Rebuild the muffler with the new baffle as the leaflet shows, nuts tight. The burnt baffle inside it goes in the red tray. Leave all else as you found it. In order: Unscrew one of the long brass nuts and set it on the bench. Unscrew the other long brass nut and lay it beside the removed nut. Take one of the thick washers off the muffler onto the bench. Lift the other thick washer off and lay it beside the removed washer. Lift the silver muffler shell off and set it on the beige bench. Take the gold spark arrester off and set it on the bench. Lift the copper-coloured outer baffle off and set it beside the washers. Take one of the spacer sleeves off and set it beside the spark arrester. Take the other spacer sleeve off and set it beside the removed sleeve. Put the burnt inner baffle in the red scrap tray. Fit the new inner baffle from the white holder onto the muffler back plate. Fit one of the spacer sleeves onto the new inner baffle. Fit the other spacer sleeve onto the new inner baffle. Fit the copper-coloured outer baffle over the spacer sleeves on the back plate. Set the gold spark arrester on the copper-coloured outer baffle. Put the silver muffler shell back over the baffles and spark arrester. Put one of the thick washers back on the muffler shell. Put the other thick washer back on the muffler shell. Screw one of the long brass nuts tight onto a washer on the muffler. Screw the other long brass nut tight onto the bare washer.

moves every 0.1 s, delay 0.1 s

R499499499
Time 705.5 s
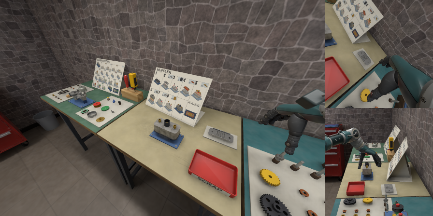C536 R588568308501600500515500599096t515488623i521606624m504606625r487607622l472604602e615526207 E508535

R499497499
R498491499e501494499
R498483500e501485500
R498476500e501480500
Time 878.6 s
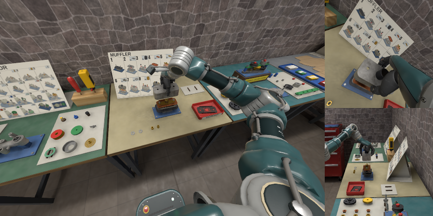C550 R507595364499600500475500597060t515510624i524585626m506585625r490543556l478541551e586572310 E484549

R499525499
R499517498
R500507498
hold
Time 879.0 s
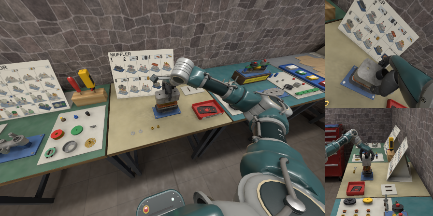C550 R507603363499600500475500597060t515510624i524585626m506585625r490543556l478541551e588575308 E484549

R499499499
hold
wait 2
R499505498499500500500
R498512498498500500500
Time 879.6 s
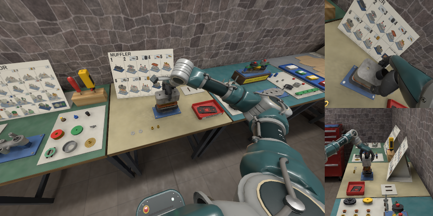C550 R507603363499600500475500597060t515510624i524585626m506585625r490543556l478541551e588575308 E484549

R498515498
R499514499
R499514499
R499515498
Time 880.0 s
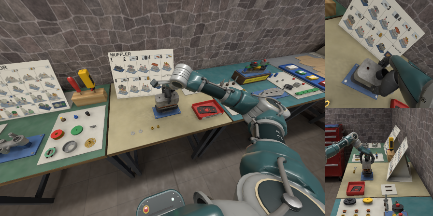C550 R507610363499600498475502597060t515510624i524585626m506585625r490543556l478541551e588578308 E484549

R499514498
R500512498
R500510499
R499509499
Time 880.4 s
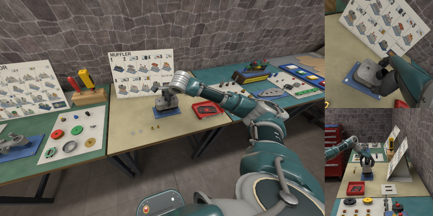C550 R507616363499600498475502597060t515510624i524585626m506585625r490543556l478541551e588580307 E484549

R499506498
hold
hold
Rt501523497i499488499m500489498
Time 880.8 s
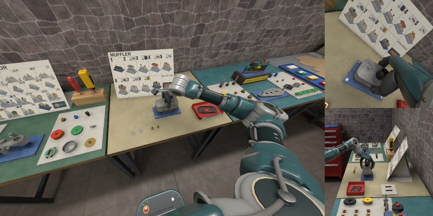C550 R507619363499600498475501597060t515510624i524585626m506585625r490543556l478541551e588581306 E484549

R499497499t500508500i500496500m500496500
R499492499t500499500i500501500m500501500
R499487499t500499500i500501500m500501500
R499483498t500499500i500502500m500502500
R500483498t500498500i500502500m500502500
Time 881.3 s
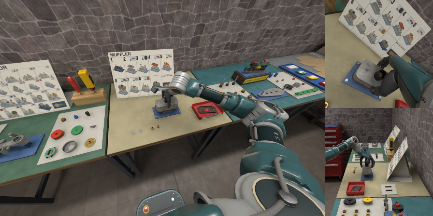C550 R507615363499600498475501597064t515508624i524587626m506587626r490543556l478541551e588580307 E484549

R500489499t500494500i500505500m500505500r500499501l500499501
Rt500491500i500508500m500507500r500499502l501498503
R499499499t500494500i500505500m500505500r500498506l501498505
Ri499501500m500502500r500499504l500499504
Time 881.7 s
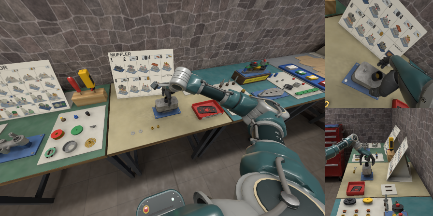C550 R507612363499600498475501597077t515501625i524593626m506593626r490542557l478540553e588579307 E484549

hold
Rt500499500i499501500m500494499r500500501l500500502
Rt500495500i497506500m499473491r500500502
Rt500491499i494510499m499458473l501500502
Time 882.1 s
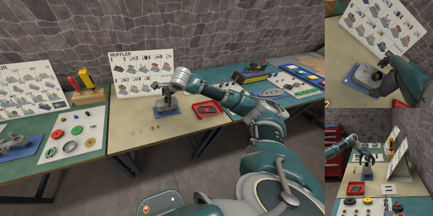C550 R507612363499600498475502597077t515498624i523596626m506585624r490541562l478539557e588579307 E484549

Rt500490499i493510498m500459459r500500502
Rt500493498i496506498m499476461r500500502l501500502
Rt500496499m500483469r500500502l500500502
Ri498501500m501496490r500500502
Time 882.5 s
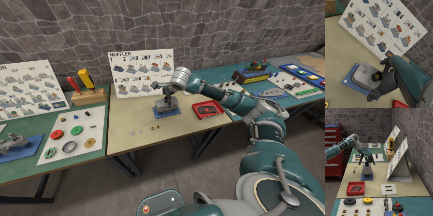C550 R507612363499600498475502597071t515488623i517604625m505544579r490541564l479539559e588579307 E484549

Rm501499495
Rr500499501
R499496500t500509501i500495501r500499501
R499487499t500514502i500489502
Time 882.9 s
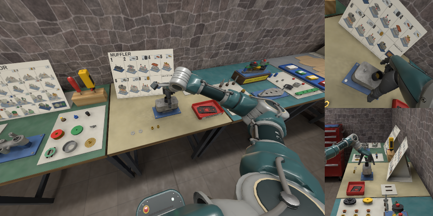C550 R507612363499600498475502597071t515488623i515605624m506543574r490541566l478539560e588579307 E484549

R495482494500498500500t500514501i500484499e500491503
R486483485500494500500i500486494
R478493477501491499500i500488488
R470508469501489500500i501489484
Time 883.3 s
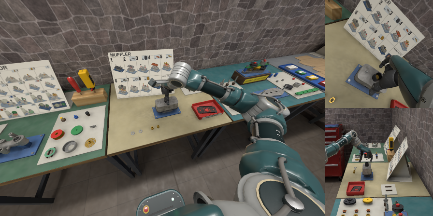C550 R503606360499600498470501595046t515504627i515586621m506543574r490540566l478539560e587576309 E484549

R466519465500487500500t500500497i501490488
R465523464500487500500t500504494i501492494
R465523464501487500500t500510486i500497499
R465523464501487500500t500511484i500498500
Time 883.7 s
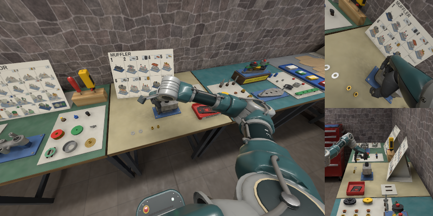C550 R487615344500600499451501587034t516509619i517574607m506543574r490540566l478539560e580584312 E484549

R466523464500487500500t501510487i500499500e481515505
R466524464500487500500t500504498e480515504
R470525469501488500500t500500502i501496499m500500499r500500499l501500499e482516502
R478529477500489500500t500504499i500499500m500501500r499500500l501500500
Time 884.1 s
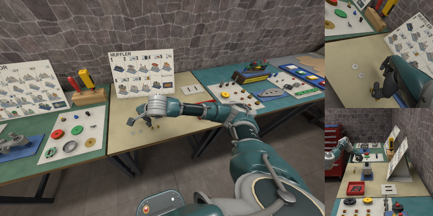C550 R473626330500600500435500576025t516517610i517572607m506543574r490540566l479539559e571591314 E484549

R488528487500492500500t500503497i500499500r500500499
R495522494t500505496i500498499m500500498r500500498l500500498
R499513498t501501499i500501501m500500501r500500501l500500501
R500506499i500502501r500500501l500500501
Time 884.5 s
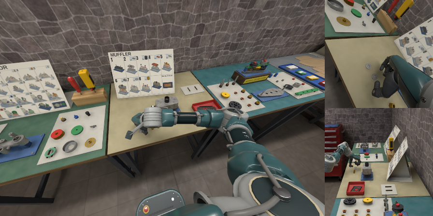C550 R470635326501600500430500571020t516522606i517570607m506544573r490540565l479539558e569595312 E484549

hold
Ri500501500
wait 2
R499505499t500501500i500499500
R498511499t500503499i500497499m500500499r500500499l500500499
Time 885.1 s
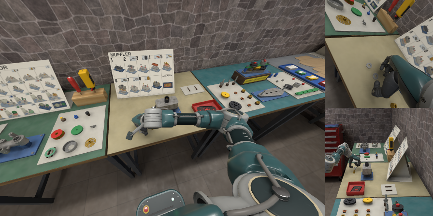C550 R470636327500600500430500571022t517521607i517572608m506544575r490540566l479539560e570596311 E484549

R498512499t500502500i500498500r500499500
R499509499i500498500r500500499
Rt500503499i500497499m500500498r500500498l500500499
Rt500499500i500499500m500500501r500501500l500500501
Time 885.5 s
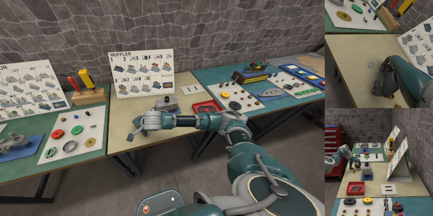C550 R470640327501600500430500571019t517523606i517570608m506544574r490540566l478539559e569598310 E484549

Rt500501499i500497499m500499500l501500500
Rt500504499i500496499m500500497r500501498l501501498
Rm500500497r500500497
Rt501507499i501494499m500500497r500500497l501500497
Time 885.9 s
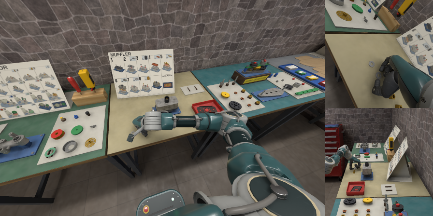C550 R470640327500600500430500571013t517526605i518566606m506544572r490541564l479540558e570598310 E484549

Rt501506499i501494499m500500497r500500497l500500498
R499500499t500501502i500498502m500500504r500500504l500499503
Rt500497501i500501501r500500504
Rt500500499i500498500m500500503r500500502l500500502
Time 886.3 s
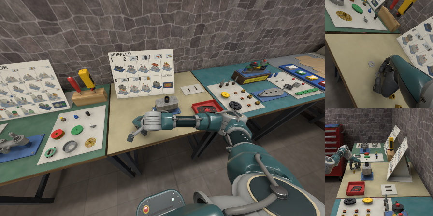C550 R470640327500600500430500571008t517530606i518563607m507543573r490540565l479539559e569598310 E484549

R500499498t500503499i500496499m500500497r500500498l500501498
R500494498r500500497
R500486499t501504499i501496499m500500497r500500497l501500497
R502476502500499500500t501506498i501494498m500500497r500500497l501500498
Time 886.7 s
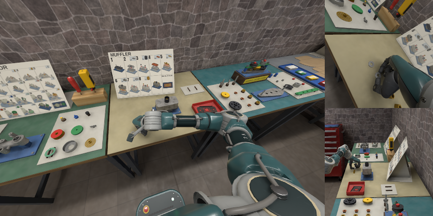C550 R470638326500600500430500571007t517530606i518561608m507543570r490540562l479540557e570597311 E484549

R507470506500497500500t501507497i501493497m500500497r500500497l500501498
R518470515500496500500i501492497m500500497r500500497l500500498
R528472523500495500500t501508496i502491496m500500497l500500498e530471497
R533474528500495500500m500500497r500501498l500501498
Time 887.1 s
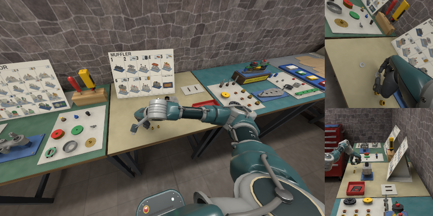C550 R476627331500600500427500568007t518531607i518562608m507543567r490540559l479540554e574591312 E484549

R534476530500495500500t500508496r500501498l500501498
R535477530500495500500m500501498
R535477530500495500500r499501498l500501498
R535477530500495500500
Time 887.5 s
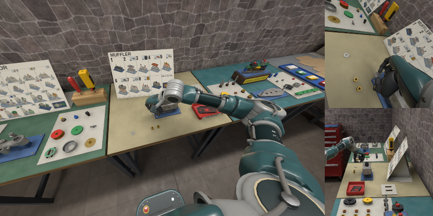C550 R491616344500600500422500562007t518531607i519562608m507544564r490541557l478541552e587580308 E484549

R535477530500495499500
R535477530500495499500
R534478530500495500500
R534484529500495500500
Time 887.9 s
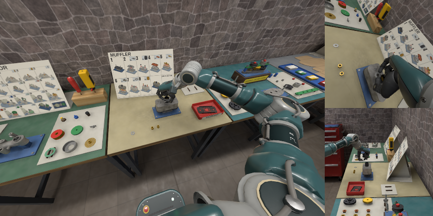C550 R506606358500600500417500556007t518531607i519562608m507544564r490542556l478542551e594573304 E484549

R532494527500495500500
R520511517501496500500
R507525505
R500525499
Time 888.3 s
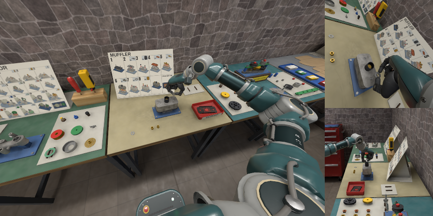C550 R517607367499600500414500550007t518531607i519562608m507544564r490542556l478542551e596572302 E484549

R499517498
R499509498
Re501497500
hold
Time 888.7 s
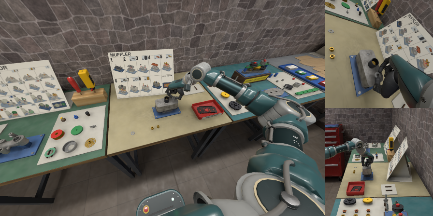C550 R517614367500600500414500550007t518531607i519562608m507544564r490542556l478542551e597573301 E484549

hold
hold
R499502500
R500505501
R500506500
